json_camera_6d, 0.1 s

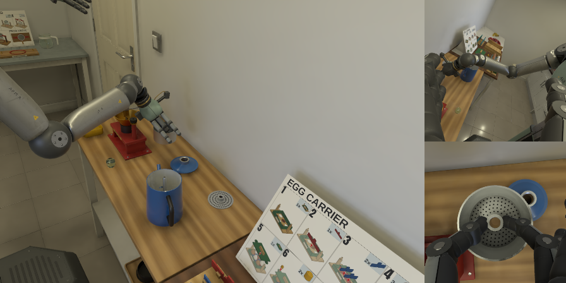R -195 -58 1201, 37 59 71, 56 47 -68, 14, tips 0 -17 144, 23 88 140, 0 15 146, -23 86 142. L -542 -539 1110, 61 56 -56, -63 -7 -77, 126, tips 0 76 145, 23 -74 147, 0 -74 147, -23 -74 147. Base. Camera 773, 7 -84 -54
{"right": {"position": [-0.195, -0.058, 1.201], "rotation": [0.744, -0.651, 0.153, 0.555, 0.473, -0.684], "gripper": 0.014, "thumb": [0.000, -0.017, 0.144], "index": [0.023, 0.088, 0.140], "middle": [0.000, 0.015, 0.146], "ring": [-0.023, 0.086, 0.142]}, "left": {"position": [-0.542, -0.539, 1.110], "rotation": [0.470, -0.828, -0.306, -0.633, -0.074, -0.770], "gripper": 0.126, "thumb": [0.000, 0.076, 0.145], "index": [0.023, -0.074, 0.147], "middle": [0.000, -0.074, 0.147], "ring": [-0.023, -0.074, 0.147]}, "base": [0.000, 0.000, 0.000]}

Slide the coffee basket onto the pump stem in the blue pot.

{"right": {"position": [-0.187, -0.053, 1.153], "rotation": [0.811, -0.582, 0.057, 0.411, 0.498, -0.763], "gripper": 0.000, "thumb": [0.000, -0.001, 0.138], "index": [0.023, 0.082, 0.144], "middle": [0.000, -0.009, 0.135], "ring": [-0.023, 0.089, 0.140]}, "left": {"position": [-0.542, -0.539, 1.111], "rotation": [0.471, -0.827, -0.306, -0.633, -0.075, -0.771], "gripper": 0.126, "thumb": [0.000, 0.076, 0.145], "index": [0.023, -0.074, 0.147], "middle": [0.000, -0.074, 0.147], "ring": [-0.023, -0.074, 0.147]}, "base": [0.000, 0.000, 0.000]}
